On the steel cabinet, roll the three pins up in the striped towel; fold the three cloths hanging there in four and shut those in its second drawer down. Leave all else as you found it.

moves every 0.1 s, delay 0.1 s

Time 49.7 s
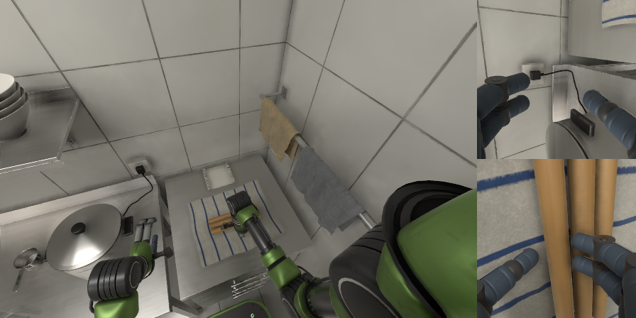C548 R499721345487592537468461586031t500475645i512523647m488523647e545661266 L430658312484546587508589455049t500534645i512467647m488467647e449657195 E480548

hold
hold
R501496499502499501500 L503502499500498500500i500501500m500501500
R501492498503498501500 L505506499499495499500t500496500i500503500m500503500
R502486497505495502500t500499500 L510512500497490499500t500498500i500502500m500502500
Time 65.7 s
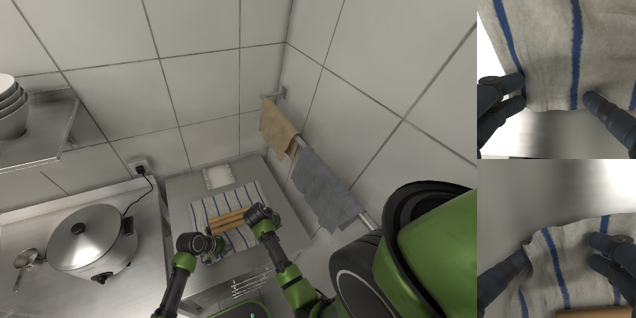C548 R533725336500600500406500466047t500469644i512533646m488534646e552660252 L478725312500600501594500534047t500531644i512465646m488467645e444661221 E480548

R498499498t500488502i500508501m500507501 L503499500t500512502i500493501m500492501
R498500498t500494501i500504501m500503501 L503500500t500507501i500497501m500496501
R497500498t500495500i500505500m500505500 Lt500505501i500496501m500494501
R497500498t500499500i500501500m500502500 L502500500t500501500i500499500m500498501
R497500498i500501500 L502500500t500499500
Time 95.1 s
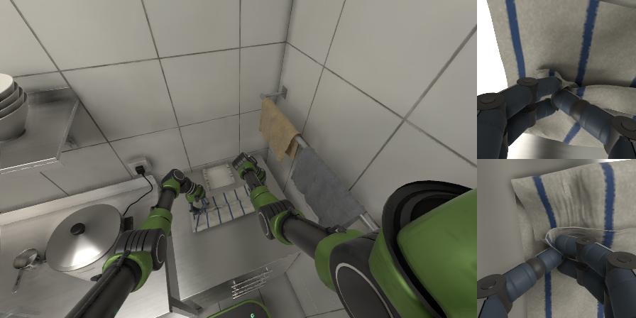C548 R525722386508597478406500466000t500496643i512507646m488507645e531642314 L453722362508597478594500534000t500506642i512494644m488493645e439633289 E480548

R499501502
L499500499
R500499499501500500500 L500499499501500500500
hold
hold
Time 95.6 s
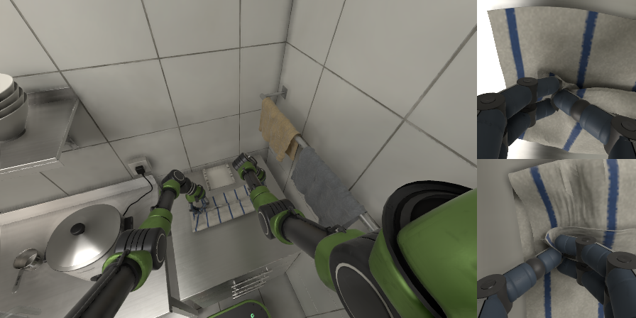C548 R525723388507598480406500466000t500496643i512507646m488507645e531642314 L453723363507598481594500534000t500506642i512494644m488493645e439633288 E480548

hold
hold
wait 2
R499498498
hold
hold
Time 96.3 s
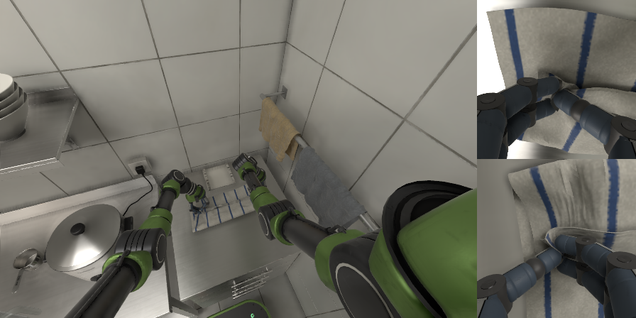C548 R525723387507598481406500466000t500496643i512507646m488507645e531642313 L453723363507598481594500534000t500506642i512494644m488493645e439633288 E480548

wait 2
Rt500504498i500496498m500496498 Lt500497499i500502499m500502499
Rt500492501i500506500m500506500 Lt500508502i500492501m500493501
Rt500483503i500513501m500514501 Lt500515503i500486502m500486502
Rt500482503i500514501m500515501 Lt500516503i500485502m500486502
Rm500511501 Li500490501
Rt500495500i500505500m500504500 Lt500504501m500496500
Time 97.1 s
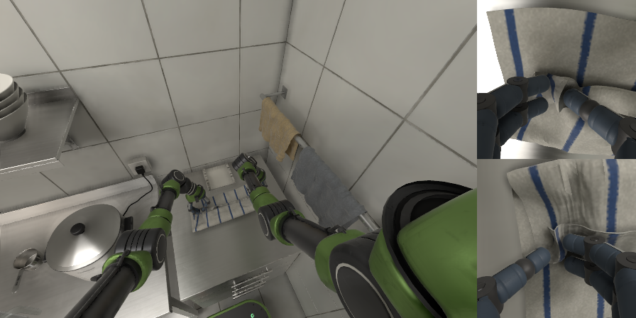C548 R525723387507598481406500466024t500479646i512519646m488520646e531642313 L453723363507598481594500534024t500521645i512480646m488480647e439633288 E480548

Rt500499500m500501500 Li500499500m500499500
hold
hold
hold
hold
Ri500502501
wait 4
R500496499502500501500 L499496499502500501500
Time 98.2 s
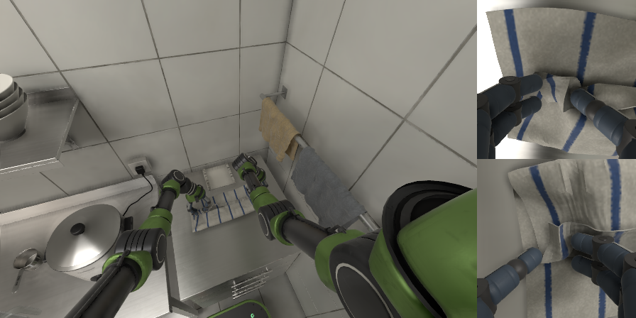C548 R525723387507598481406500466026t500478646i512522647m488521646e531642313 L453723363507598481594500534026t500522646i512479646m488479647e439633288 E480548

R500493500504500501500 L499492500504500501500
R499488501507500502500 L499487500507500502500
R499483502509500503500i500499500 L499482501509500503500
R498479503511500504500 L498480502511500504500
R498479504511500504500 L498479503511500504500
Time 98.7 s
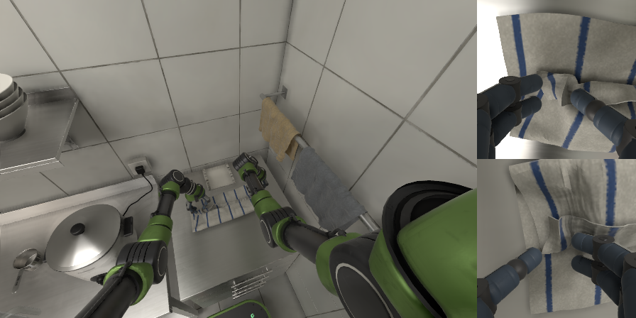C548 R524718389504599490406500466026t500478646i512522647m488521646e533646307 L452718364504599490594500534026t500522646i512479646m488479647e440640280 E480548

R498481504510500504500 L498481502510500504500
R499485503508500503500 L499485502508500503500
L499490501505500502500
R499495500503500501500
hold
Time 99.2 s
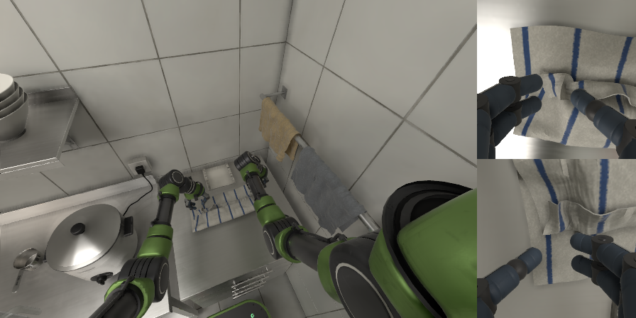C548 R524713390500600500406500466026t500478646i512521647m488521646e534649302 L452713366500600500594500534026t500522646i512479646m488479647e441645274 E480548

L500499499
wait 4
R500498499
Re499505502 L500498499e500505501
Re499511502 Le500511500
Re499517502 Le500518500
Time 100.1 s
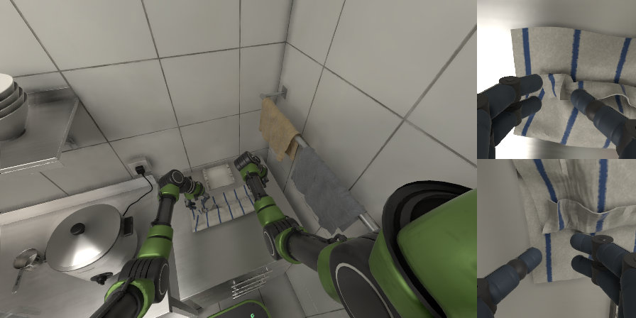C548 R524712391500600500406500466026t500478646i512521647m488521646e534650302 L452711366500600500594500534026t500522646i512479646m488479647e441645274 E480548

Re499520502 Le500521500
Re499522502 Le500523500
Re499524503 Le500525501
Re499524503 Le500525501
R500499499e499522504 Le499523502
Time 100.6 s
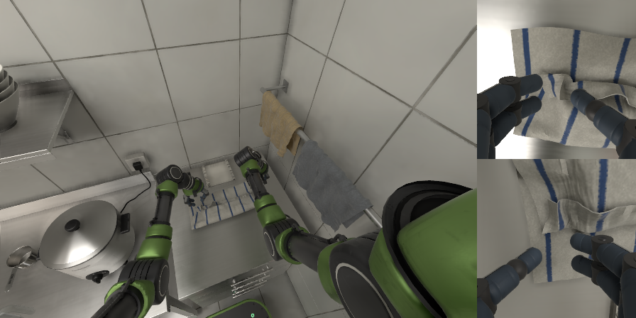C548 R524703391500600500406500466026t500478646i512521647m488521646e534651302 L452703366500600501594500534026t500522646i512479646m488479647e441647273 E480548

Re499519504 L500500499e499520502
Re499515504 Le499516503
R500500499
hold
hold
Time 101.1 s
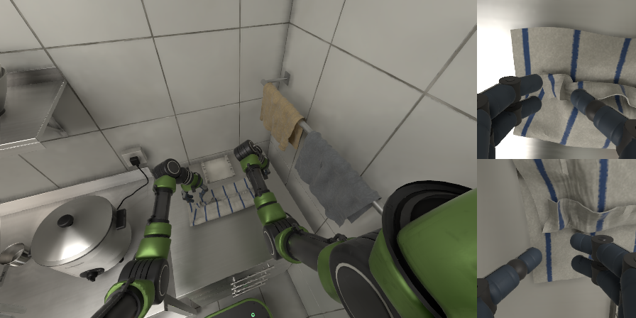C548 R524696391500600500406500466026t500478646i512521647m488521646e534649302 L452696366500600500594500534026t500522646i512479646m488479647e441645273 E480548

hold
R497500493499500499500t500496500i500504500m500504501 L506500496499500500500t500504500i500496500m500496500
R494500488498500499500t500491500i500509500m500510501 L513500494498500499500t500510500i500491500m500490500
R489500480496500499500t500491500m500509500 L523501491497500499500t500509500m500491500
R486500474495500498500 L531501488495500498500
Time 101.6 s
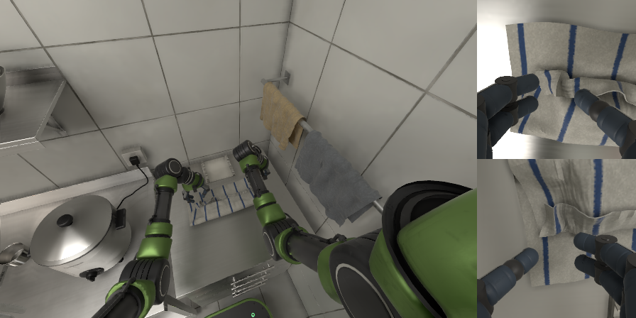C548 R522696388501600498406500466040t500471646i512528647m488528647e534650301 L455696365501600498594500534040t500529646i512472646m488472647e442646273 E480548

R483500470494500498500 L537501486494500498500
R481501468494500498500 L539501486494500498500
R481501467494500498500 L540501486494500498500
R482501469494500498500 L538502487494499498500
R485504474495500498500 L531504489495499498500
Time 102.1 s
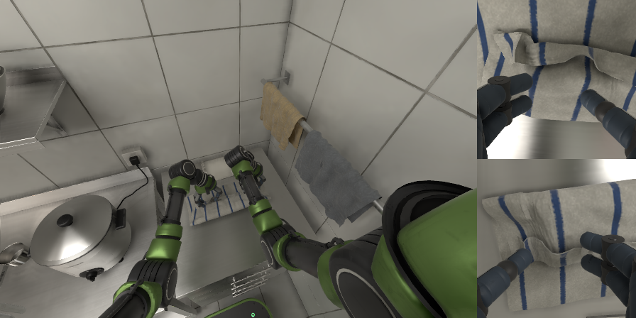C548 R515697375504599490406500466045t500468646i512530647m488530646e532652296 L472697359503599489594501534044t500531646i512470646m488470647e447646273 E480548

R488506482496500498500 L522506493496500498500
R492509491 L512509497
R495510499 L505510502
R496509506 L499509506
R495506510 L496506510
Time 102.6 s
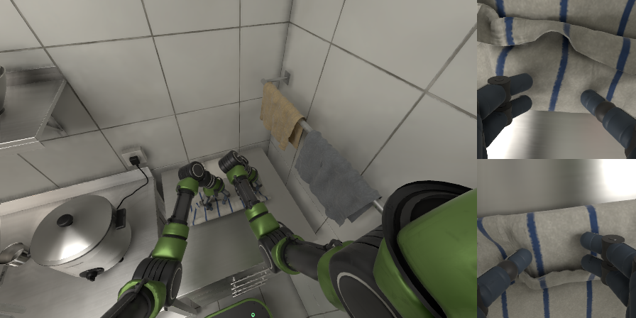C548 R512700372505599487406501466045t500468646i512530647m488530646e530652296 L476700359505599487594500534044t500531646i512470646m488470647e449645274 E480548

R495504513 L494504513
R494503515 L494503515
R494502516 L494503515
R494503515 L494503516
R494504515 L494503516
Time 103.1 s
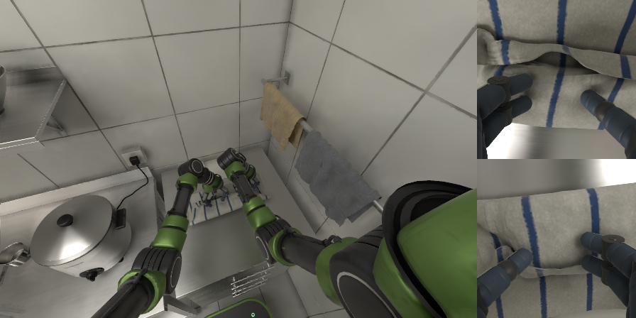C548 R510702379505599487406500466045t500468646i512530647m488530646e528648302 L474701365505599487594500534044t500531645i512470646m488470647e449640280 E480548

R494504515 L494505516
R494505515 L493506515
R495507515 L493508515
R495510515i500501500 L494510514t500502500
R496511515 L494511514
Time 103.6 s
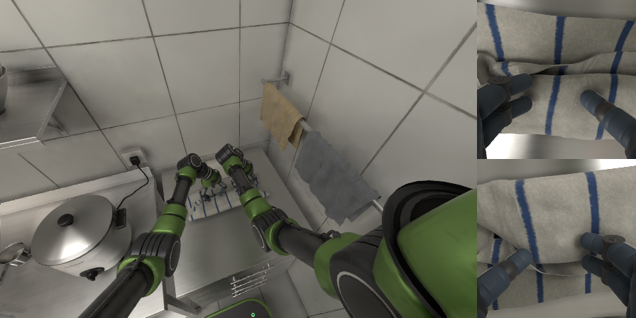C548 R507702386505599487406500466045t500468646i512529646m488530646e525644310 L471702373505599487594500534044t500531645i512470646m488470645e448633289 E480548

R496510514i500502501 L495510513t500501500
R497507511i500502502 L496506510m500498502
R498496507i500503503 L497494507t500499500
R498481503501500500500i500501501 L499480503
R499476498i500499500 L499477498
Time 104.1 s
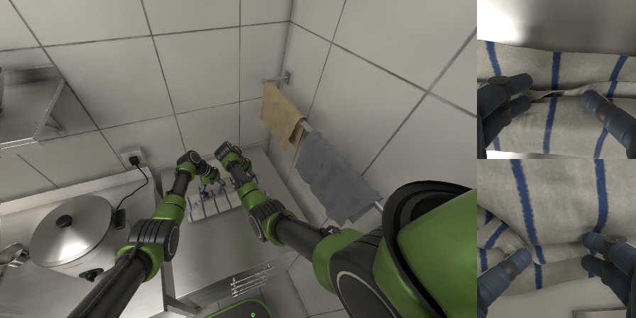C549 R506703389505599486406500466046t500468646i512532647m488530646e523641311 L470703376505599486594500534045t500532645i512470646m488469647e447628291 E480548

R499479497 L500479497m500501500
R500486498 L499486498
hold
hold
hold
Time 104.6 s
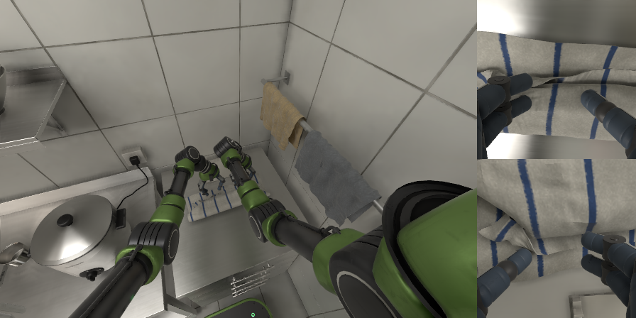C548 R506698389505599487406500466045t500468646i512531647m488530646e523641312 L469698376505599487594500534045t500532645i512470646m488470647e447629292 E480548

hold
hold
R501502498502500500500t500504500i500495500m500496500 L503502498502500501500t500496500i500504500m500504500
R502505499503500501500t500505500 L505505499503500501500t500495500m500505500
R504510499505500502500t500505500i500495500m500495500 L509510501506500502500i500504500m500505500
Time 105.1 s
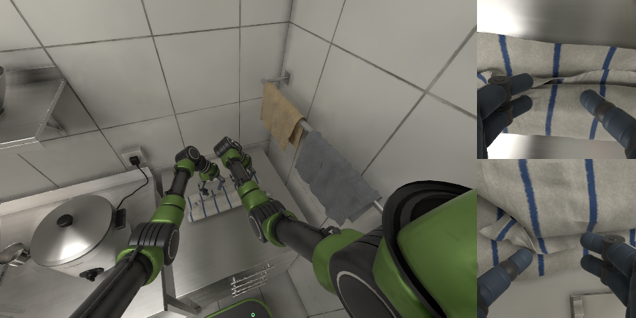C548 R506698389505599488406500466040t500471646i512528647m488528646e524641311 L470698376504599488594500534039t500529645i512472646m488472647e448630291 E480548

R505513500507500503500t500505500i500495500m500496500 L512513502508500502500t500495500i500504500m500505500
R506515500508500503500t500502499i500498499m500499500 L514515501509500503500t500498500i500501500m500502500
R506515499508500503500t500507498i500494498m500495499 L513515501508500503500t500493498i500505499m500506498
R505514499507500502500t500502500i500498500m500499500 L510514501506500502500t500498500i500501500m500502500
R503512499t500506499i500495499m500495499 L506512500504500501500t500494498i500505499m500506499
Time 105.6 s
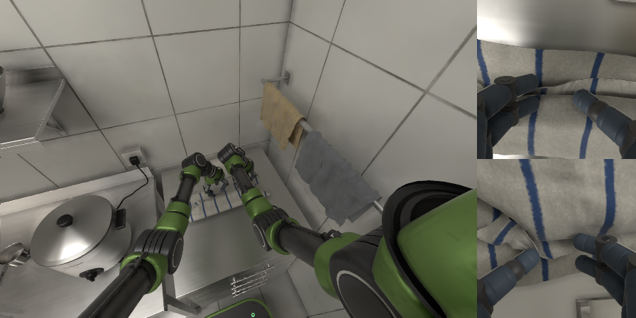C548 R508705390501600498406500466028t500478645i512522646m488523646e527646306 L475705378500600498594500534027t500522645i512477646m488478646e450634288 E480548

R502510498t500498501i500502501m500501501 L503509499t500500501i500500501m500500501
R501508497i500502501m500500501 L501507497t500502501m500498501
R502505494 L502505495
R502502492 L502503492m500498500
R503501489 L503501489
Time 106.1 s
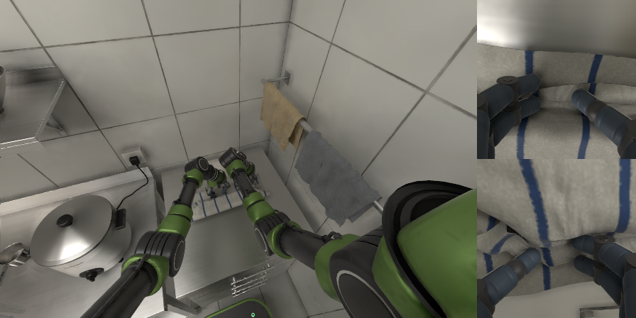C548 R509707389500600499406500466029t500477645i512522646m488523647e528647304 L476707377500600500594500534029t500523645i512477647m488478647e451635286 E480548

R504501488 L503500487m500499500
R504501487 L504500487
R504501487500500500500i500502501 L504500487t500501500m500498500
R504501487 L504500488
R504501487t500499501 L504500488m500498501
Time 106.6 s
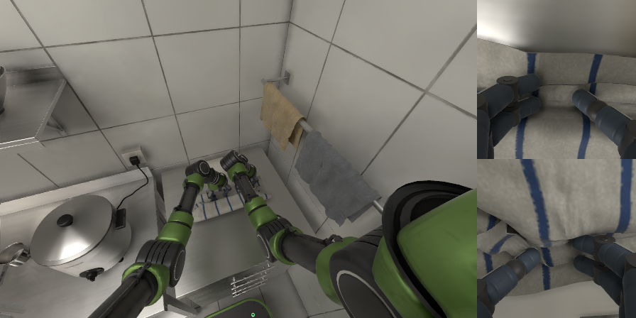C548 R510707385500600500406500466029t500477645i512522646m488523647e530650300 L477707373500600500594500534030t500524645i512477647m488478646e451639282 E480548

R504501487i500503501 L504500488
R504500487 L504499488m500498501
R503497489t500499500 L503496489
R502493491t500498500 L502492491
R501486494 L501486495
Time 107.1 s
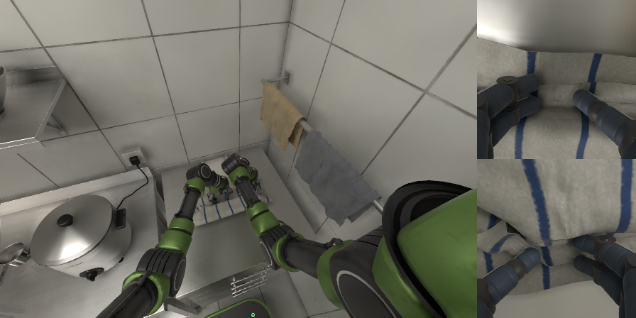C548 R512706381500600500406500466030t500476646i512524647m488523647e531652297 L479706369500600500594500534031t500524645i512477647m488476647e452642277 E480548

R500481497t500500499 L500481498
R500481499t500501500i500499500 L500481499m500501500
R500484500t500501500 L499484500
R500489500 L499489500
hold
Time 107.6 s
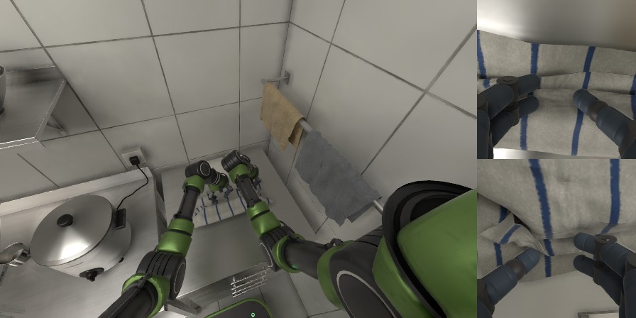C548 R512700381500600500406500466030t500476646i512524647m488523647e531652296 L479700369500600500594500534030t500524645i512477647m488477647e452643277 E480548

hold
hold
hold
R499499496t500496500i500503500m500504500 L498499495t500504500i500496500m500496500
R498499492t500493500i500507500m500508500 L496499492t500507500i500493500m500493500
R497499488t500493500 L493499486t500507500
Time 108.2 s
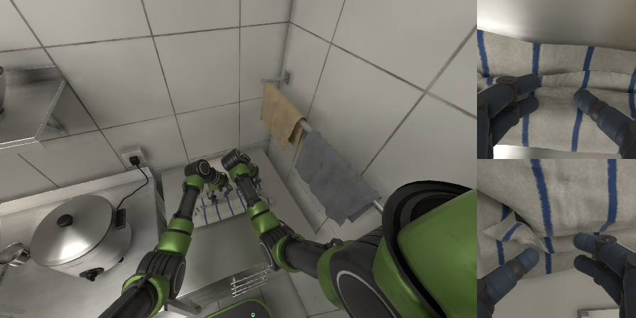C548 R512700380500600499406500466039t500471646i512527647m488527647e531652296 L478700368500600500594500534039t500529645i512473647m488473647e451643276 E480548

R496499484 L491499482
R496498482 L490499479
R496499481 L490499479
R497501483 L491501481
R497503486 L493503484
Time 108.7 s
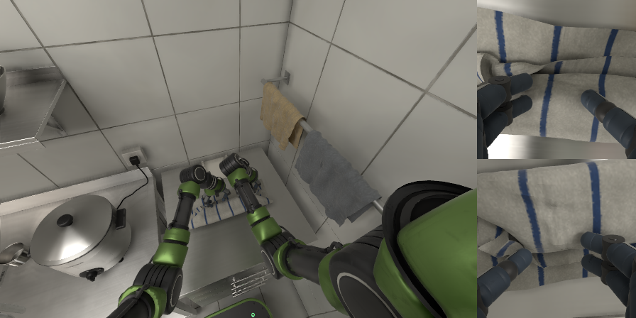C548 R510700374500600500406500466045t500468646i512530647m488531647e532654291 L475700361500600500594500534045t500532645i512470647m488470647e450648269 E480548

R499505489 L496505488
R501506491 L499506490
R502504490 L502504490
R504502488 L504502488
R504500486 L505501486
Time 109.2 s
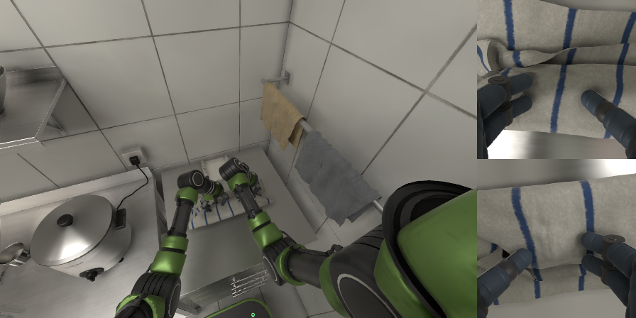C548 R511701369500600500406500466045t500468646i512530647m488531647e534655288 L475702356500600500594500534045t500532645i512470647m488470647e449650265 E480548

R505500485 L505500485
R505500485 L505500485
R505500485 L505501485i500499500m500499500
R505500486i500500499 L505500485
R505500486 L505500485
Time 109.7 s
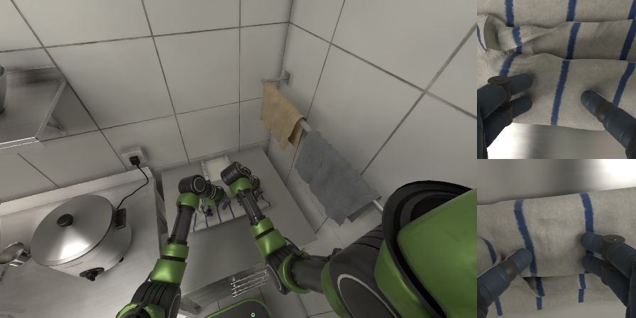C548 R513701364500600500406500466045t500468646i512530646m488531647e536657283 L477701351500600500594500534045t500532645i512470647m488470647e449653260 E480548

R505500485 L505500485
R505499485i500501500 L505500485
R505499485 L505499486
R505499485 L505499485
R505499485 L505499485
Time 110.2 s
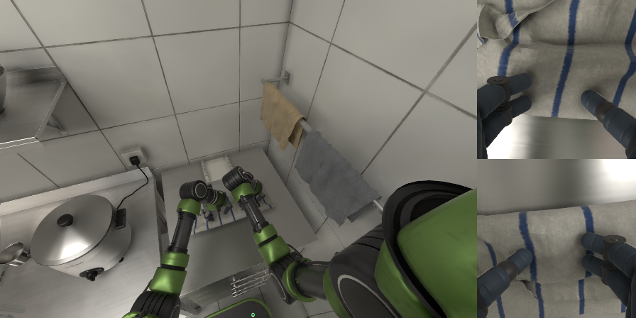C548 R514701359500600500406500466045t500468646i512530646m488531647e538659278 L479701346500600500594500534045t500532645i512469647m488469647e449655255 E480548

R505499485 L505499485
R505499485 L505500485
R505500485 L505500486
R505499485 L505500486
R505499486 L505500485
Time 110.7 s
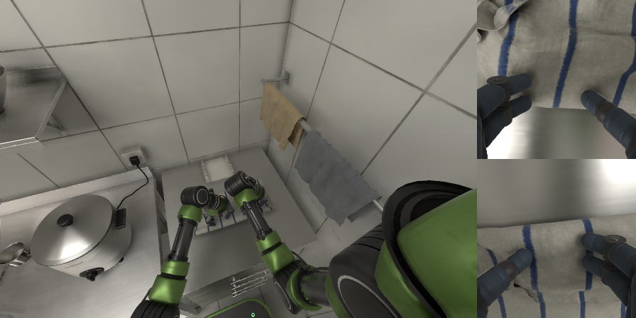C548 R517701353500600500406500466045t500468646i512531646m488531647e541660273 L481701340500600500594500534045t500532645i512469647m488469647e449656250 E480548

R505499485 L505499485
R504499486 L505499485
R504499487 L504499487
R503499490 L503499490
hold
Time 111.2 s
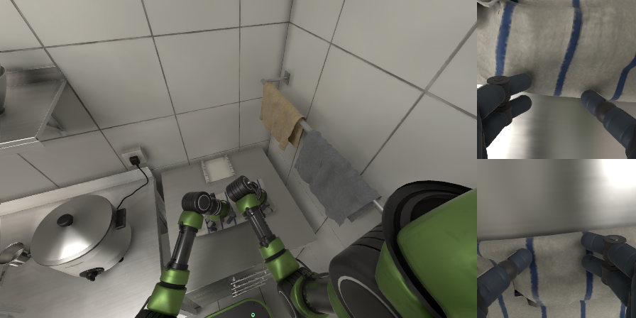C548 R518701349500600500406500466045t500468646i512531646m488531647e543660269 L482701335500600500594500534045t500532645i512469647m488469647e449658246 E480548

R501500496
hold
hold
hold
R501499497 L501500497
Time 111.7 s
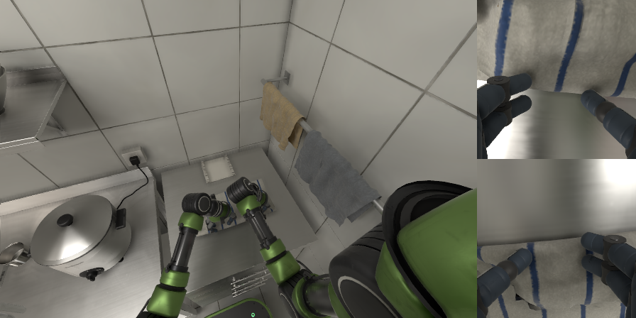C548 R519701348500600500406500466045t500468646i512531646m488531647e544660268 L483701335500600500594500534045t500532645i512469647m488469647e449658245 E480548

R501500495 L501500495
R502500492 L502500492
R503500490 L503500490
R504501489 L504501488
R504501488 L504502487
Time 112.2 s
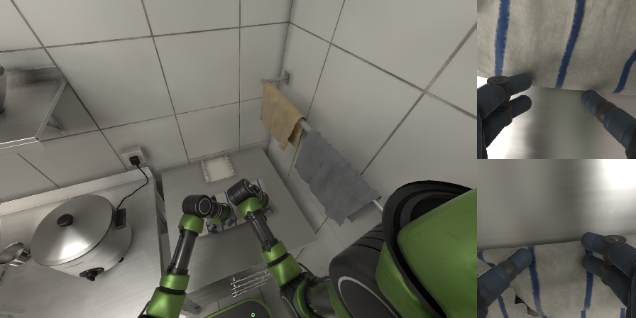C548 R519701345500600500406500466045t500468646i512531646m488531647e545661266 L484701332500600500594500534045t500532645i512469647m488469647e449658243 E480548

R504502488 L504502487
R504502488 L504503488i500501500
R504502489 L504502489
R503500490 L503500490
R502495493 L502495493
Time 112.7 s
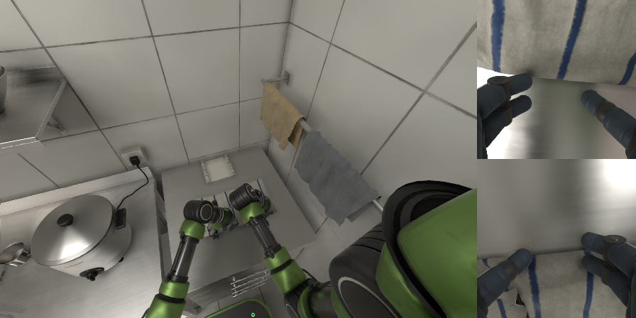C548 R521702341500600500406500466045t500468646i512531646m488531647e547661262 L485702328500600500594500534045t500532645i512470646m488469647e449659239 E480548

R501490496 L501490496
R498490503 L499490503i500499500
R496492509 L497492509
R495495513 L495495513
R496497512 L495498512
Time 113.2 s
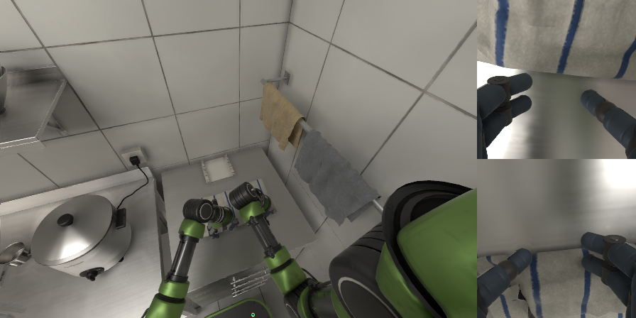C548 R520699343500600500406500466045t500468646i512531646m488531647e546661264 L485699330500600500594500534045t500532645i512469646m488469647e449659241 E480548

R497499508 L496499508
hold
hold
hold
R499499503 L499499503
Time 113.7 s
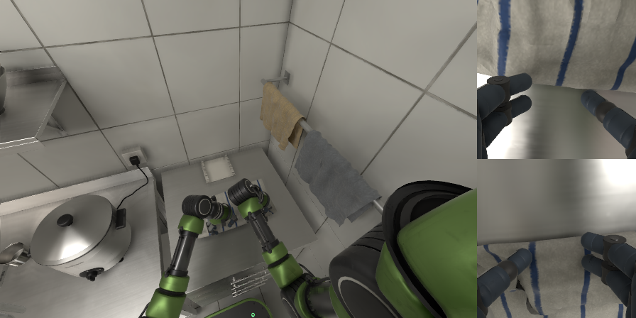C548 R520699345500600499406500466045t500468646i512531646m488531647e545661266 L484699332500600500594500534045t500532645i512469646m488469647e449659243 E480548

R497498508 L497499508
R494497516 L494498516
R491497524 L491497523
R489497529 L489496529
R488497532 L487497532
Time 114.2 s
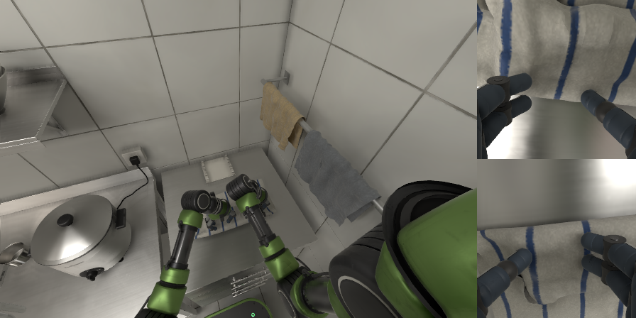C548 R517699353500600499406500466045t500468646i512531646m488531647e542660272 L481699340500600500594500534045t500532645i512469646m488469647e449657249 E480548

R487497534 L487497534
R487498534 L487498535
R487499534 L487498535
R488500534 L487499534
R488501532 L488501531
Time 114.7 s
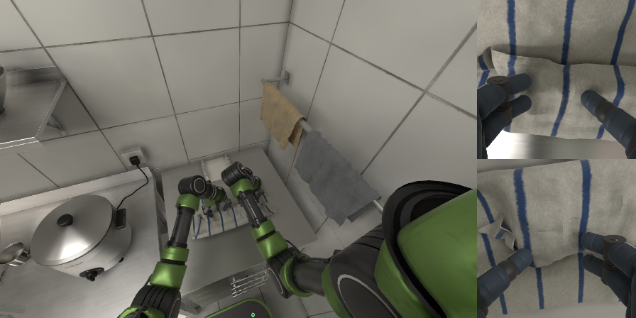C548 R512698366500600499406500466045t500468646i512531646m488531647e535657284 L476698353500600499594500534045t500532645i512469646m488469647e449652261 E480548

R490503528 L489504528
R492508521 L492508521
R494512515 L494512516
R495515510 L496515510
R497516507 L497516506
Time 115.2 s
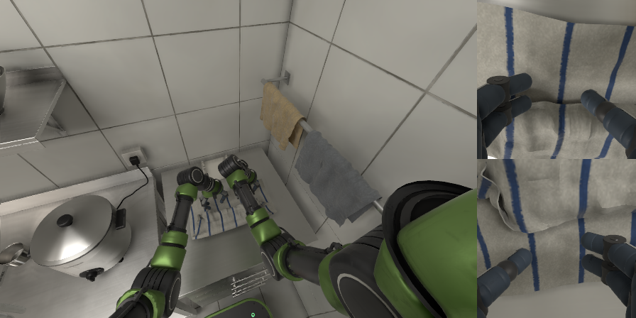C548 R509703375500600499406500466045t500468646i512531646m488531647e532654292 L473703362500600499594500534045t500532645i512469646m488469647e449648269 E480548

R498514504 L498514504
R499510503 L498510503
R499506501 L499506501
hold
hold
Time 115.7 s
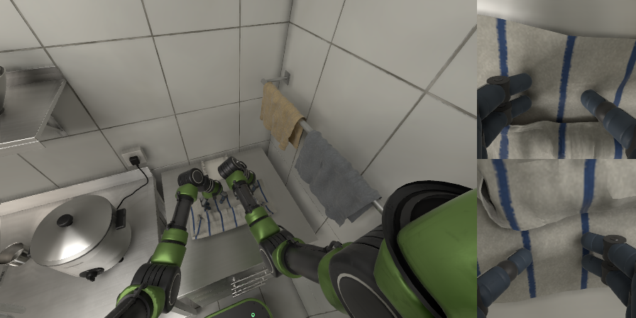C548 R508706376500600499406500466045t500468646i512531646m488531647e531653293 L472706363500600500594500534045t500532645i512469646m488469647e449647271 E480548

hold
R501499496500502500500 L501499497501502500500
R502500494500505500500 L502500494501505500500
R503500490500509500500 L503500490500509500500
R504500488501511500500 L504500487500511500500
R504500486501512500500 L504500486500512500500
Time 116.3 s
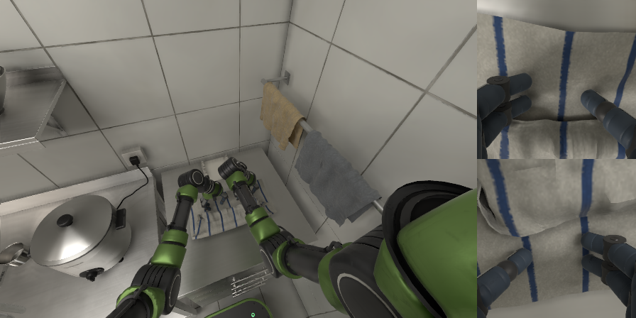C548 R509707374500600499404500472045t500468646i512531646m488531647e532654292 L473706361500600500596500529045t500532645i512469646m488469647e449648269 E480548

R504499486500510500500 L505500486500510500500
R504499487500507500500 L504499487500507500500
R504499488 L504499488
R504500488 L504500488
R504500488 L504500488
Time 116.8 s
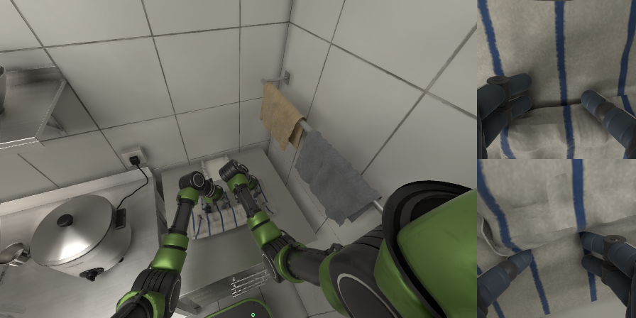C548 R511707370500600500402500482045t500468646i512531646m488531647e533655289 L475707356500600500598500518045t500532645i512469646m488469647e449650266 E480548

R504499489 L503499489
R504499489 L503499489
R503499489 L503499489
R503499489 L504500489
R503499490 L503499491
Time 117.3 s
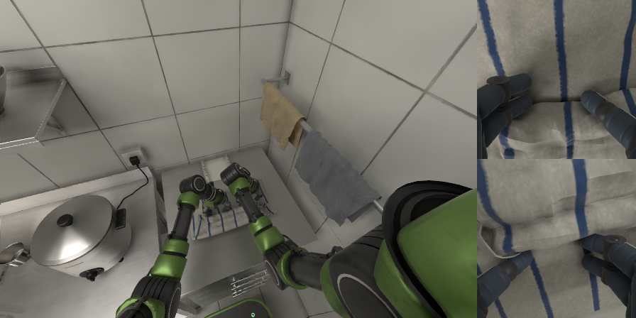C548 R512707366500600500402500482045t500468646i512531646m488531647e535656285 L476707352500600500598500518045t500532645i512469646m488469647e449651263 E480548

R502498493 L502498493
R500495498 L500495498
R499491502 L499491502
R498485504 L498485504
R499481504 L498481503
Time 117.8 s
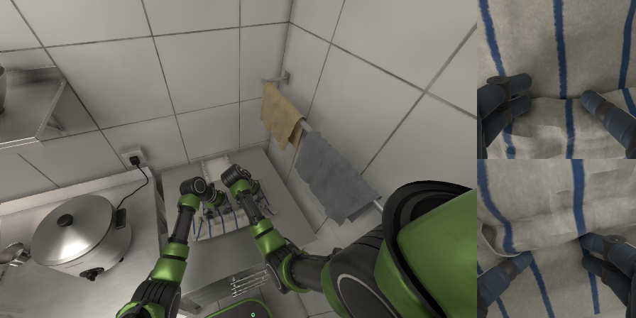C548 R513705364500600500402500482045t500468646i512531646m488531647e535656285 L477705351500600500598500518045t500532645i512469646m488469647e449652262 E480548

R499481502 L499481502
R499484501 L500484500
R499489499 L500489499
R500494499
hold
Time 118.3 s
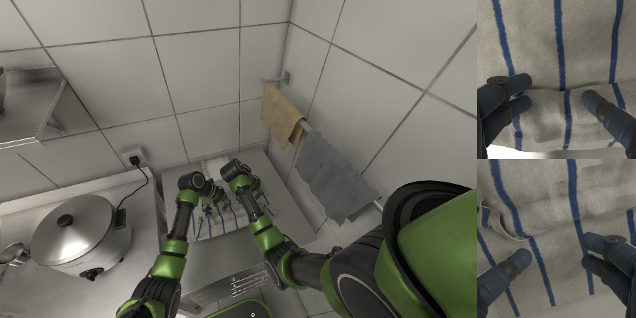C548 R512699365500600500402500482045t500468646i512531646m488531647e534656286 L476699352500600500598500518045t500532645i512469646m488469647e449651263 E480548

R500499499
hold
hold
R502499493500498500500 L502499493500498500500
R505499485501496500500 L505499485501496500500
R509499474501493500500 L509499474502493501500
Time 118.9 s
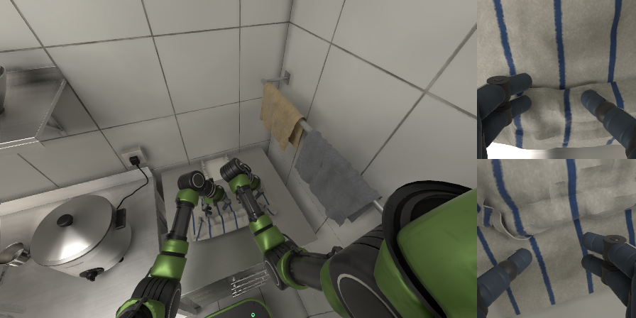C548 R513699364500600500402500481045t500468646i512531646m488531647e535657284 L477699351500600500598500519045t500532645i512469646m488469647e449652261 E480548

R512498466502491500500 L512499466502490501500
R513498461502489501500 L513498461502489501500
R513498461502489501500 L514499461502489500500
R512500465502492500500 L512501465502492500500
R510502470501495500500 L510503470501495500500
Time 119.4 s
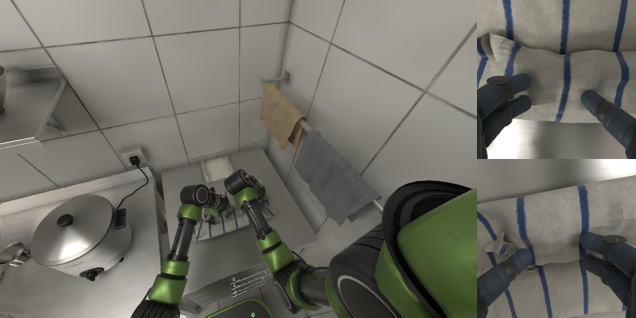C548 R517698352499600502405500469045t500468646i512531646m488531647e543660270 L481698339499600503595500531045t500532645i512469646m488469647e449658246 E480548

R508505478 L507505478
R505507485 L505507486
R502507494 L502507494
R499506501 L499506500
R498504506 L497504505
